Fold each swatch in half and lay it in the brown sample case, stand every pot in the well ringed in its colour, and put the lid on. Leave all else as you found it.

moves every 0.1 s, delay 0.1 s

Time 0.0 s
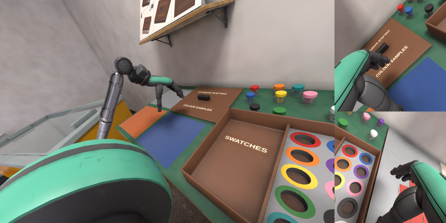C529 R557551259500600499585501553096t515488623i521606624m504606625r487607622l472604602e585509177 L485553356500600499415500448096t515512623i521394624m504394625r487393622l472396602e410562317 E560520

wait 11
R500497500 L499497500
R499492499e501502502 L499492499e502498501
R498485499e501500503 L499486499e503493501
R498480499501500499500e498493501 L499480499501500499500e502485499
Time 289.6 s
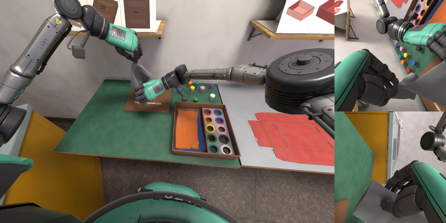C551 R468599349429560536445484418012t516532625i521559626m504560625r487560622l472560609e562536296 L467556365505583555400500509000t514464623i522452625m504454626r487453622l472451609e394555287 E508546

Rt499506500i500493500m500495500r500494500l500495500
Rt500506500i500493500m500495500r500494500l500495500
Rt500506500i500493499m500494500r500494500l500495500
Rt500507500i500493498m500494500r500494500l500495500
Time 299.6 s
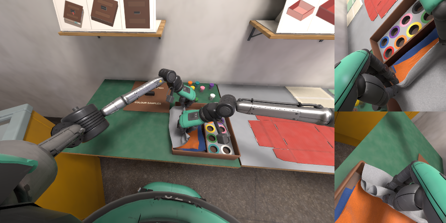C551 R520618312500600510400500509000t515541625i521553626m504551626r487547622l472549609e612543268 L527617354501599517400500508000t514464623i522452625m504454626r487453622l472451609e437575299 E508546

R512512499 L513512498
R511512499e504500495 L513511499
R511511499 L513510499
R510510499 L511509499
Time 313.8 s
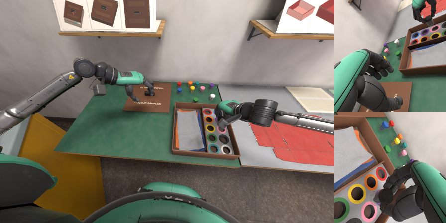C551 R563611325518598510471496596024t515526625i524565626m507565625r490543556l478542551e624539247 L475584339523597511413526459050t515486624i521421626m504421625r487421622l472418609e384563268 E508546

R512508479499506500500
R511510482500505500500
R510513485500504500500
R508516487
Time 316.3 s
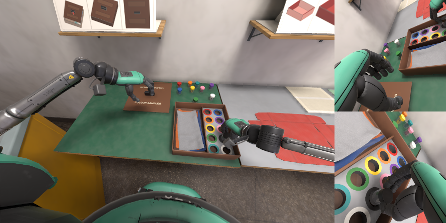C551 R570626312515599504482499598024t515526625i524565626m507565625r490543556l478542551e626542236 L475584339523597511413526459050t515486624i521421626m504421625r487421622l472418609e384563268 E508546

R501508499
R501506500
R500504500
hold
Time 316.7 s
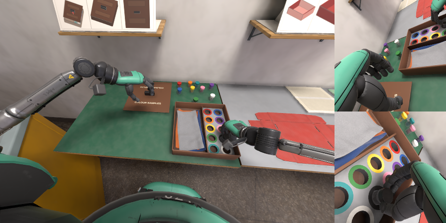C551 R570629312515599504482499598024t515526625i524565626m507565625r490543556l478542551e626542237 L475584339523597511413526459050t515486624i521421626m504421625r487421622l472418609e384563268 E508546

hold
hold
Rt500507499i499496499m500498499
Rt500499500i500499500m500499500
Ri500501500m500501500
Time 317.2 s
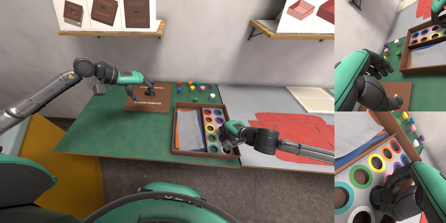C551 R570629312515599504482499598025t515525625i524565626m507565625r490543556l478542551e626542237 L475583339523597511413526459050t515486624i521421626m504421625r487421622l472418609e384563268 E508546

Rt500499500i500502500m500502500
Rt500499500i500503500m500503500
Rt500498500i500503500m500503500
Rt500496500i500506500m500505500r500500503l500499503
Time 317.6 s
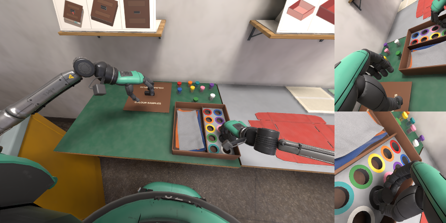C551 R570629312515599504482499598030t515523625i524568626m507568625r490543556l478542551e626542237 L475583339523597511413526459050t515486624i521421626m504421625r487421622l472418609e384563268 E508546

Rt500498500i500504500r500499504
Rr500497504l501498506
Rt500501500r500498505l500499503
Rr500499505l500500503
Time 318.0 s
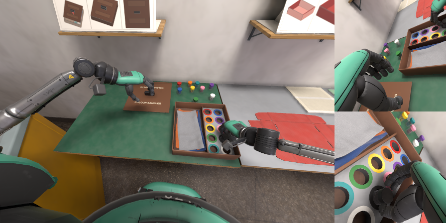C551 R570629312515599504482499598036t515521625i524572626m507572625r490540560l478540555e626542237 L475583339523597511413526459050t515486624i521421626m504421625r487421622l472418609e384563268 E508546

Rl500500502
hold
Rr500500502
Rl500500501
R500496500
R500489500
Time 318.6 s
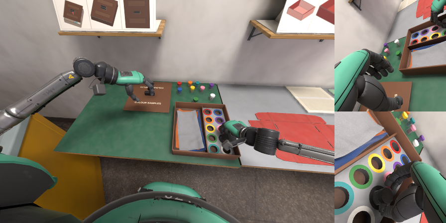C551 R570629312515599504482499598036t515521625i524572626m507572625r490540566l478540558e626542237 L475583339523597511413526459050t515486624i521421626m504421625r487421622l472418609e384563268 E508546

R500482501l501499501
R499481502500499499500
R497481507500497499500
R494481514500496500500
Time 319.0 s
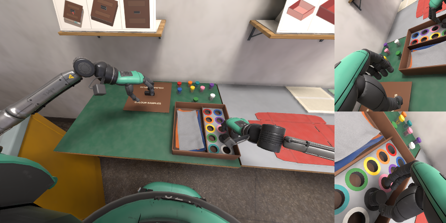C551 R570623312515599504482499598036t515521625i524572626m507572625r490540566l479539559e626541235 L475583339523597511413526459050t515486624i521421626m504421625r487421622l472418609e384563268 E508546

R492482521500494500500
R491486525500493500500
R489489528501491500500t500499500m500501500
R489491529501490500500
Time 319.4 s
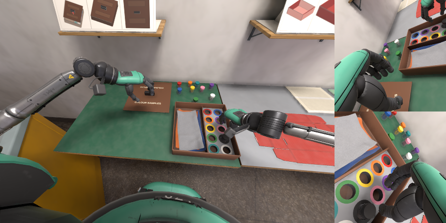C551 R567617320515599505474499597036t515521625i524572626m507572625r490540566l479539559e625539240 L475583339523597511413526459050t515486624i521421626m504421625r487421622l472418609e384563268 E508546

R488492531501489499500i499501500e492494526
R487494532501489499500e490492529
R487494534501488500500t500499500i500502500m500501500e488494529
R487496535501488500500
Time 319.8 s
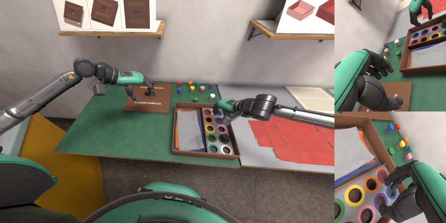C551 R561614334515598509458498591037t515521625i523573626m507573625r490540566l479539559e621537254 L475584339523597511413526459050t515486624i521421626m504421625r487421622l472418609e384563268 E508546

R487496536501488500500t500498500m500502500
R486499536501488499500
R486500536502488500500t500498500i500501500
R486501535502488500500
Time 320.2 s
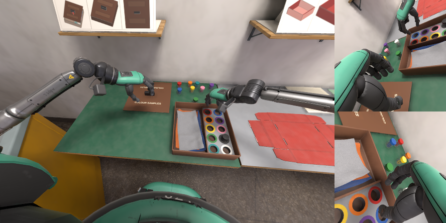C551 R557613348514598511445498583040t515519625i524574626m507575625r490540566l479539559e616536263 L475584339523597511413526459050t515486624i521421626m504421625r487421622l472418609e384563268 E508546

R487502534501488500500i500502500m500501500
R487503533501488499500e477501526
R489505531501489499500e476505525
R490505529501489499500
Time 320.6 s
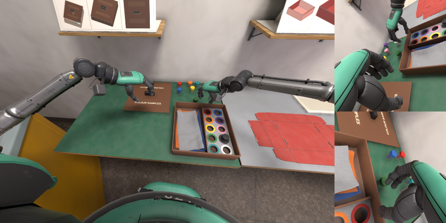C551 R551614362512598515431497573043t515518625i524576626m507576626r490540566l479539559e607537274 L475584339523597511413526459050t515486624i521421626m504421625r487421622l472418609e384563268 E508546

R491506525501490500500
R492507521501492500500
R493510518501494500500
R494514515501495500500
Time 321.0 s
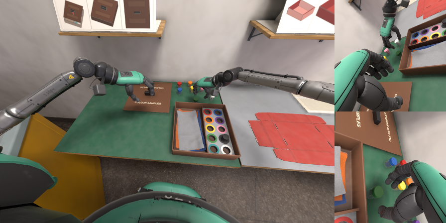C551 R547617373510598517422497563043t515518625i524576626m507576626r490540566l479539559e598542281 L475584339523597511413526459050t515486624i521421626m504421625r487421622l472418609e384563268 E508546

R495517513501496500500
R496517511501497500500
R497513508
hold
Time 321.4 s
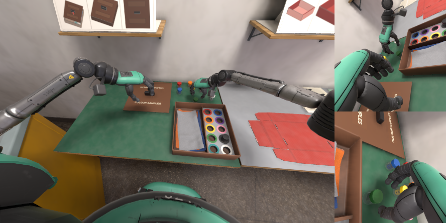C551 R545623379509598518419497558043t515518625i524576626m507576626r490540566l479539559e591549285 L475584339523597511413526459050t515486624i521421626m504421625r487421622l472418609e384563268 E508546

hold
hold
hold
hold
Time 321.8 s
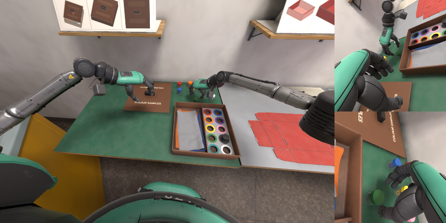C551 R544625380509598519418497558043t515518625i524576626m507576626r490540566l479539559e590550285 L475584339523597511413526459050t515486624i521421626m504421625r487421622l472418609e384563268 E508546

R500504500
R500508500
R499512500
R500513501
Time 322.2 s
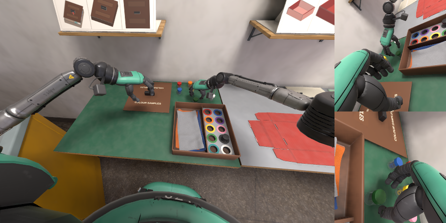C551 R544627380509598519418497558043t515518625i524576626m507576626r490540566l479539559e588552285 L475584339523597511413526459050t515486624i521421626m504421625r487421622l472418609e384563268 E508546

R500513500
R500510500
R500506500
R500502500
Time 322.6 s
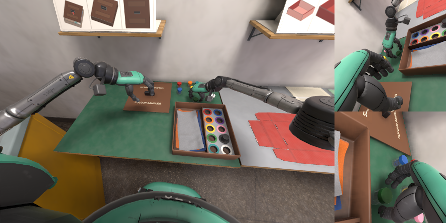C551 R544632380509598518418497557043t515518625i524576626m507576626r490540566l479539559e587555285 L475584339523597511413526459050t515486624i521421626m504421625r487421622l472418609e384563268 E508546

hold
Rt500505500i500495500m499497500
Rt500507500i500492500m499494500
hold
Rt500506499i500492499m500495499
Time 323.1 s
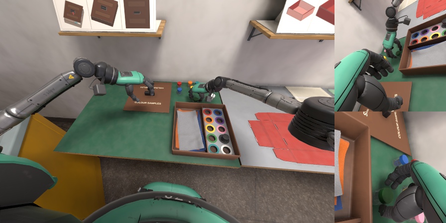C551 R544632380509598519418497558036t515522625i524572626m506573626r490540566l479539559e587555285 L475584339523597511413526459050t515486624i521421626m504421625r487421622l472418609e384563268 E508546

Rt500506500i500492500m500495500
Rt500500499i500498500m500495500
Ri499499499m500496500
Rm500495500
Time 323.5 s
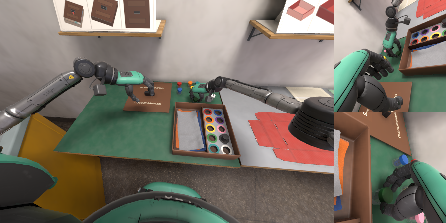C551 R544632380509598519418497558027t515524625i524567626m506566625r490540566l479539559e587555285 L475584339523597511413526459050t515486624i521421626m504421625r487421622l472418609e384563268 E508546

Rm500495500
Rt500504500i500497500m500500499
Rt501509498i500495499m500499498r500501498l500500498
Rt501510498r500500497
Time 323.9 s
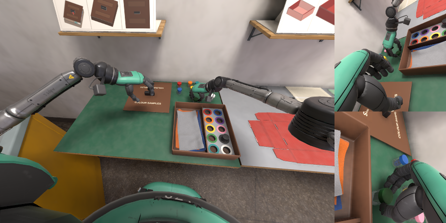C551 R544632380509598519418497558027t515523624i524566625m506564626r490540566l479539559e587555285 L475584339523597511413526459050t515486624i521421626m504421625r487421622l472418609e384563268 E508546

Ri499495499m500497499l501500497
Rr500500497
Rt500507499i499494499r500500497l501501497
Rr500500497
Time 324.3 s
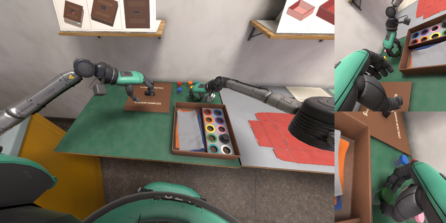C551 R544632380509598519418497558025t515525624i524566626m506565625r491540563l479539556e587555285 L475584339523597511413526459050t515486624i521421626m504421625r487421622l472418609e384563268 E508546

hold
R500499500r500500497l500500498
R500493500e503493501
R500486500e505488501
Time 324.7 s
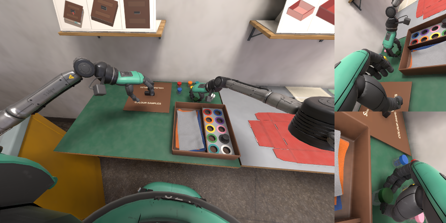C551 R544631380509598519418497558025t514525624i524565626m506564625r491540559l479540553e587554286 L475584339523597511413526459050t515486624i521421626m504421625r487421622l472418609e384563268 E508546

R500480500t502508499r499501498l500501499
R500479499
R500478497500501500500
R501476495500502500500
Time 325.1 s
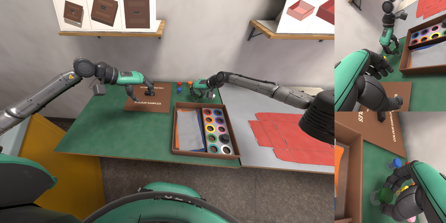C551 R545623380509598519419496558025t515525625i524565626m506564625r490541557l479541552e590549285 L475584339523597511413526459050t515486624i521421626m504421625r487421622l472418609e384563268 E508546

R502475488500504500500r500502499l500501499
R503476482500505500500
R504480477500506500500t501509498e522474488
R504485474499507500500t501510497i499494498
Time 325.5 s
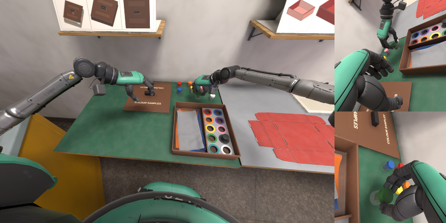C551 R545615374510598519422496562025t515525625i524565626m506564625r490542556l478542551e596542282 L475584339523597511413526459050t515486624i521421626m504421625r487421622l472418609e384563268 E508546

R504490471499508500500t501511497i499493498m500497499
R504493469500510500500t501512497r500501499
R505495466500511500500t501511498
R505496464499511500500
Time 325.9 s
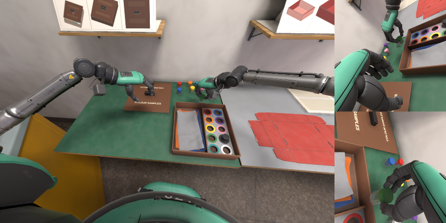C551 R547611362513598518430496572024t515525624i524565626m506564625r490543556l478542551e605533276 L475584339523597511413526459050t515486624i521421626m504421625r487421622l472418609e384563268 E508546

R506497463499511500500
R505497463499511500500
R506500463500511500500
R506501463500511500500
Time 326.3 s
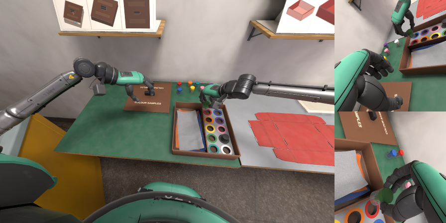C551 R549609347515598515442497581024t515525624i524565626m506564625r490543556l478542551e613533267 L475584339523597511413526459050t515486624i521421626m504421625r487421622l472418609e384563268 E508546

R506503464500512500500e513504479
R505504464499511500500e510502482
R505506466499511500500
R505507468499510500500
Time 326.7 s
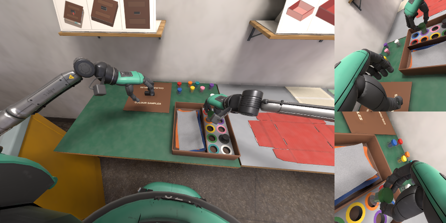C551 R552611330517598512457496590024t515525624i524565626m506564625r490543556l478542551e620535256 L475584339523597511413526459050t515486624i521421626m504421625r487421622l472418609e384563268 E508546

R504507472499510500500
R504507476500509500500
R503510479500507500500
R503514482499505500500
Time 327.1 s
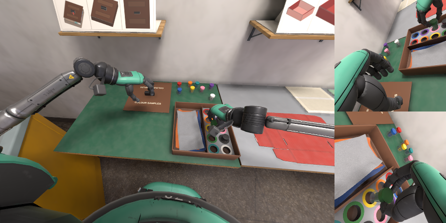C551 R554613321518598510468496595024t515525624i524565626m506564625r490543556l478542551e622538252 L475584339523597511413526459050t515486624i521421626m504421625r487421622l472418609e384563268 E508546

R502517485499503499500
R502519488500502499500
R501518490500502500500
R501517492500502500500
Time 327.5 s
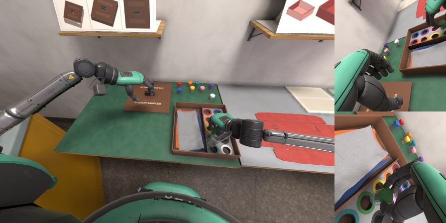C551 R554620315519598509472497596024t515525624i524565626m506564625r490543556l478542551e622541250 L475584339523597511413526459050t515486624i521421626m504421625r487421622l472418609e384563268 E508546

R501510495
hold
hold
Rt502511498i498492498m500497500
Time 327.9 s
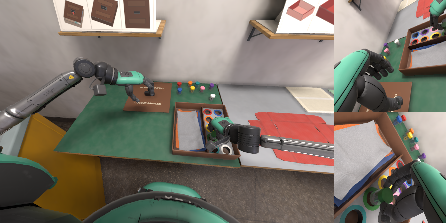C551 R555624313519598509474497596024t515525624i524565626m506564625r490543556l478542551e622543250 L475584339523597511413526459050t515486624i521421626m504421625r487421622l472418609e384563268 E508546

R500500500500500501500
R501501500499500504500
R502501500497500507500t502508498i499494498m500499499
R502502500498500506500
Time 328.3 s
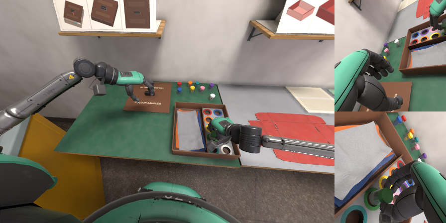C551 R555624313514599507474497597025t515525624i524565626m506564626r490543556l478542551e623543248 L475584339523597511413526459050t515486624i521421626m504421625r487421622l472418609e384563268 E508546

R501502500t501508498
R500503500
R500504500
R500506500
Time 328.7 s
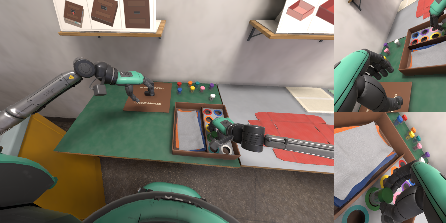C551 R555625313512599506474497597025t515525624i524566625m506565625r490543556l478542551e623543247 L475584339523597511413526459050t515486624i521421626m504421625r487421622l472418609e384563268 E508546

R500507500e498500505
R500508500
R499508500
hold
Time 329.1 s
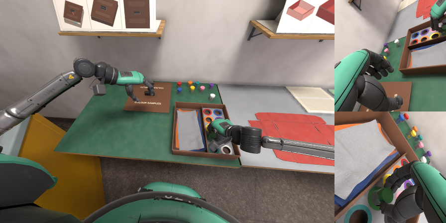C551 R555628313512599506474497597025t515525624i524566625m506565625r490543556l478542551e623543248 L475584339523597511413526459050t515486624i521421626m504421625r487421622l472418609e384563268 E508546

R500502500
hold
hold
Rt500506499i499495499m500499500
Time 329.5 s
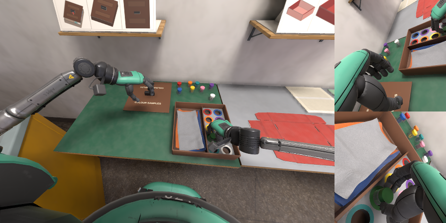C551 R555629313512599506474497597025t515525624i524566625m506565625r490543556l478542551e622544249 L475584339523597511413526459050t515486624i521421626m504421625r487421622l472418609e384563268 E508546

Rt500502500i500498500
Rt500499500i500501500m500501500
Rt500499500i500501500m500501500
Rt500498500i500502500m500502500
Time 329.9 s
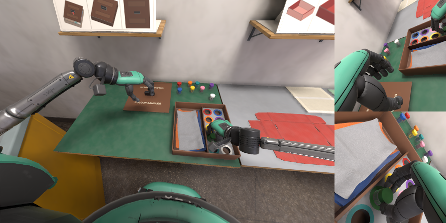C551 R555629313512599506474497597027t515524624i524567626m506565625r490543556l478542551e622544249 L475584339523597511413526459050t515486624i521421626m504421625r487421622l472418609e384563268 E508546

Rt500498500i500503500m500503500
Rt500497500i500503500m500504500
Rt500499500i500504500m500505500r500499502l500500502
Rr500498506l500499504
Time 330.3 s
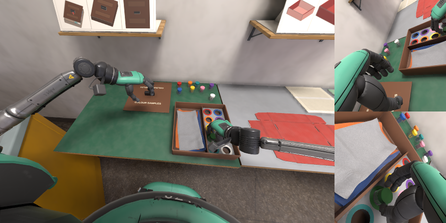C551 R555629313512599506474497597033t515521624i524570626m506569625r490543556l478542551e622544249 L475584339523597511413526459050t515486624i521421626m504421625r487421622l472418609e384563268 E508546

Rr500498504
Rr500497504l501498505
Rr500498504l500499503
hold
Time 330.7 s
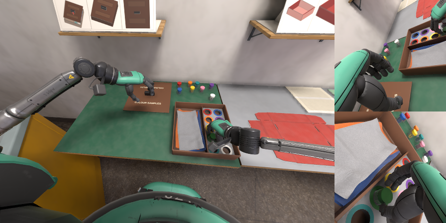C551 R555629313512599506474497597035t515521624i524572626m506572625r490540562l478540556e622544249 L475584339523597511413526459050t515486624i521421626m504421625r487421622l472418609e384563268 E508546

Rl500500502
Rr500500502
R500498500r500501501
R500492500r500501501
R500484500r500501501l501499501
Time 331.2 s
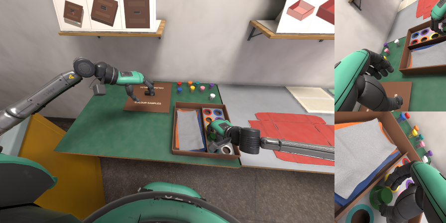C551 R555629313512599506474497597035t515521624i524572626m506572625r490540565l478540559e622544249 L475584339523597511413526459050t515486624i521421626m504421625r487421622l472418609e384563268 E508546

R501480502
R501480505
R503480513499499500500
R505481521
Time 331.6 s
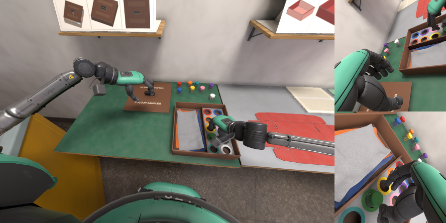C551 R555621315512599506474497597035t515521624i524572626m506572625r490540566l479539560e623541247 L475584339523597511413526459050t515486624i521421626m504421625r487421622l472418609e384563268 E508546

R507484527499498500500
R507488529499498499500t500499500i500501500m500501500e496490513
R508491531499498499500
R508492533499498499500m500502500
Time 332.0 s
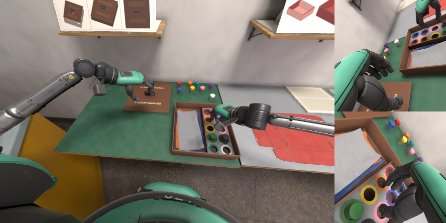C551 R559615327513599505471499596037t515521624i524573626m506573625r490540566l479539560e622537252 L475584339523597511413526459050t515486624i521421626m504421625r487421622l472418609e384563268 E508546

R509493536499497499500
R509494538499497499500t501498500i500501500
R509495539499497500500e489493521
R510497539499498500500t500498500i500502500m500501500e488493521
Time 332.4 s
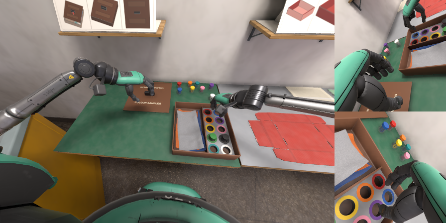C551 R562613342513599503467501594039t515520624i524574626m506574625r490540566l479539560e618535260 L475584339523597511413526459050t515486624i521421626m504421625r487421622l472418609e384563268 E508546

R510498540499498499500t500499500e486495522
R510500539499498499500t500499500m500502500e484498523
R510501539499497499500
R510502539500497499500t500499500i500501500
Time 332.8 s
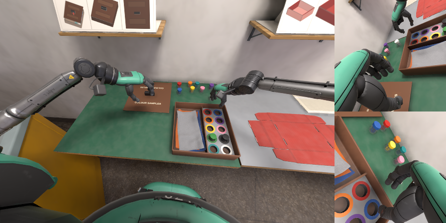C551 R566613357514599502465504594042t515519624i524575626m506575625r490540566l479539560e613533267 L475584339523597511413526459050t515486624i521421626m504421625r487421622l472418609e384563268 E508546

R509502538500497499500t500499500
R509503537500498499500
R509504533499498499500
R508505530499498499500
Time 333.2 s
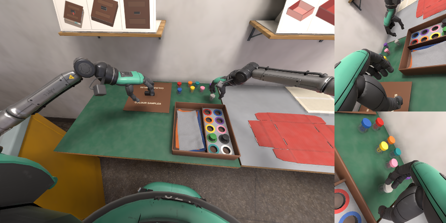C551 R570615372516599501461505592043t515518624i524576626m506576625r490540566l479539560e605536276 L475584339523597511413526459050t515486624i521421626m504421625r487421622l472418609e384563268 E508546

R507507526500498499500
R506508523500498499500
R505512520
R504516516
